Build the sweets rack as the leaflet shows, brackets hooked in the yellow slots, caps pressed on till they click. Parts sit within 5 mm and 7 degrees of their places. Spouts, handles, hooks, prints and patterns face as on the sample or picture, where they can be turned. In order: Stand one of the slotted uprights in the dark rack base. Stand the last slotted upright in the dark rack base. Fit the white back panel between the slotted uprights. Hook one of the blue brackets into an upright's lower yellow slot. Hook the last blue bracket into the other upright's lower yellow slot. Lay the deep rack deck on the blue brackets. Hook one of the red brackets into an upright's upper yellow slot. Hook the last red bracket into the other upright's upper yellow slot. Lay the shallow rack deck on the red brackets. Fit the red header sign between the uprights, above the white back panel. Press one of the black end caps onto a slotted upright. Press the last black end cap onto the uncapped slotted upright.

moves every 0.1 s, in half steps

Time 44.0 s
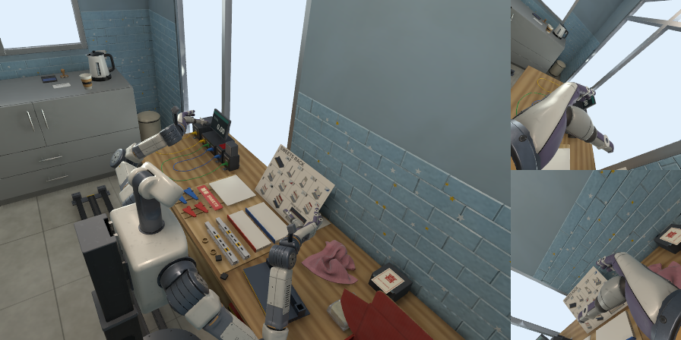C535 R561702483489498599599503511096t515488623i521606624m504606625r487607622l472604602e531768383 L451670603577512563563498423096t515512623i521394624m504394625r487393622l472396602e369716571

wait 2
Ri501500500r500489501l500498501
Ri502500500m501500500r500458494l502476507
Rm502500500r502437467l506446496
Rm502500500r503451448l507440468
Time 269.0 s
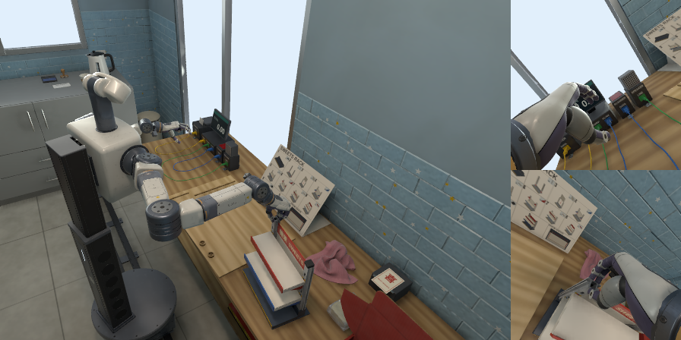C535 R539718491503600502589497546013t514532623i524560624m507560624r490543557l478542552e450670431 L415743683558579518428561467070t515495625i524411626m507411625r490460566l478461560e299742632

R498520498t507544475m498478488
R500526500
R502530498
R502530498
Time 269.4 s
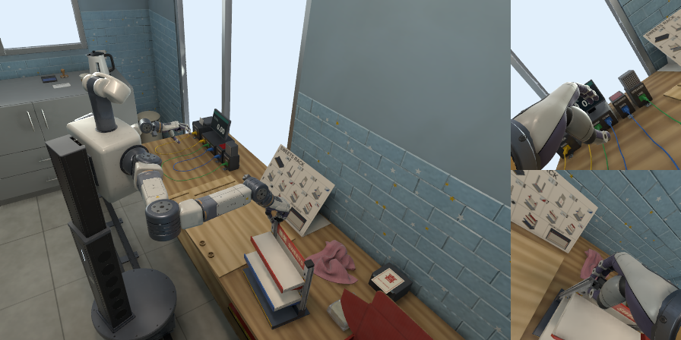C535 R539720491503600502589496546013t514532623i523560624m505560624r490543556l478542551e449670431 L415743683558579518428561467070t515495625i524411626m507411625r490460566l478461560e299742632

R502528498
R500528498
R500530498
R502532498
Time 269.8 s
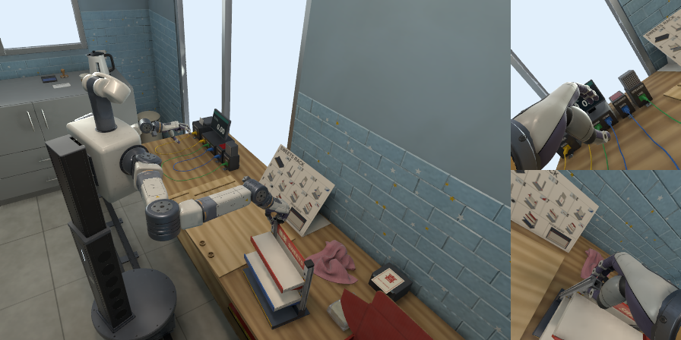C535 R539722491503600502589496546013t515532623i523560624m505560624r490543556l478542551e449670431 L415743683558579518428561467070t515495625i524411626m507411625r490460566l478461560e299742632

R502532498
R502532498
R500536498t507545474i497478490
R500538498
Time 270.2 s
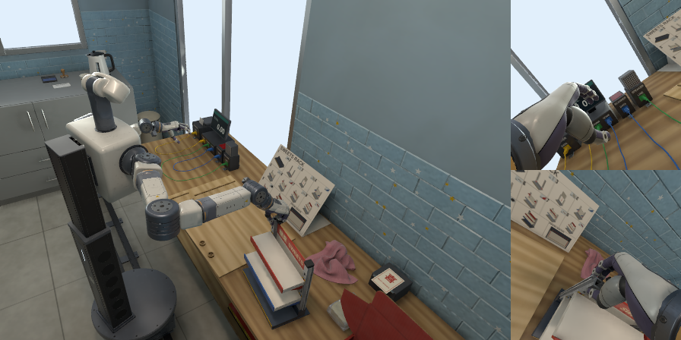C535 R539723491504600502589495546013t516532623i523560624m505559624r490544555l478542551e450670431 L414743683559579518428561467070t515495625i524411626m507411625r490460566l478461560e299742632

R506504499500500502500
hold
hold
hold
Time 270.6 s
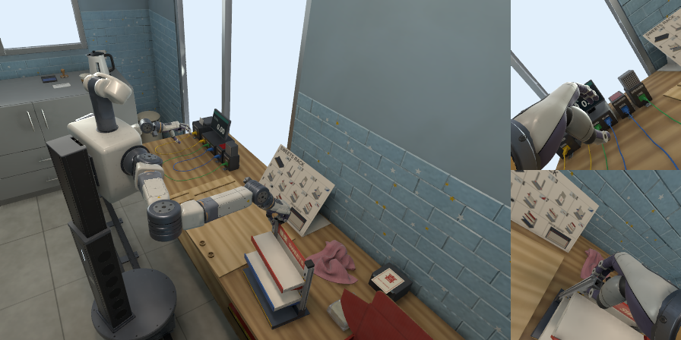C535 R540723491503600502589496546013t516532623i523560624m505559624r490543556l478542551e450670431 L415743683558579518428561467070t515495625i524411626m507411625r490460566l478461560e299742632

hold
R502506500
hold
hold
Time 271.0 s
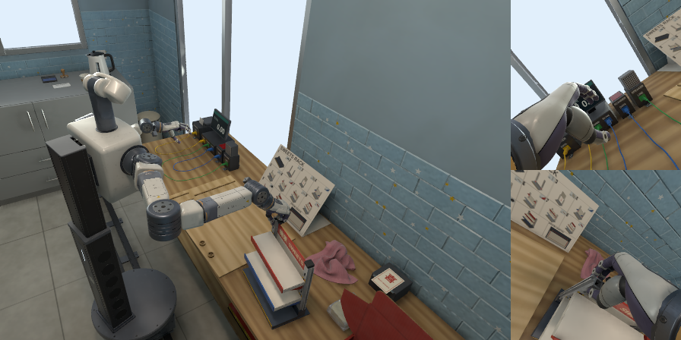C535 R540723491504600502589496546013t516532623i523560624m505559624r490543556l478542551e450670431 L415743683558579518428561467070t515495625i524411626m507411625r490460566l478461560e299742632

hold
hold
R502510500
R502514500
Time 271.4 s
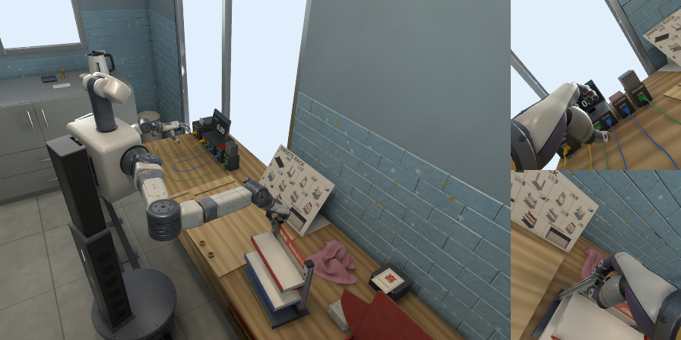C535 R540723491504600502589496546013t516532623i523560624m505559624r490543556l478542551e450670431 L415743683558579518428561467070t515495625i524411626m507411625r490460566l478461560e299742632

R502516500
R500520500
R502524500
R502528498
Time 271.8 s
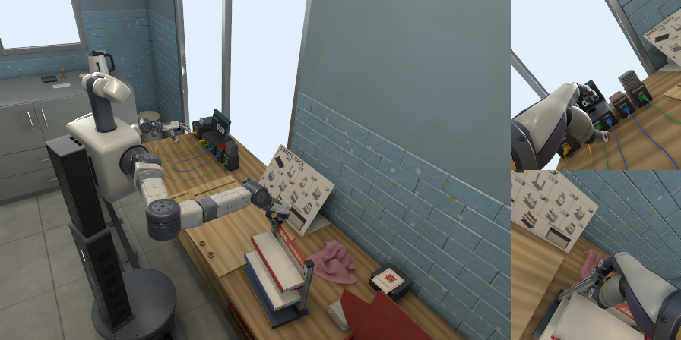C535 R540723492505600502589495546013t516532623i523560624m505559624r490544556l478542551e450670431 L415743683558579518428561467070t515495625i524411626m507411625r490460566l478461560e299742632

R502532498
R502536500
R502540500
R502544498
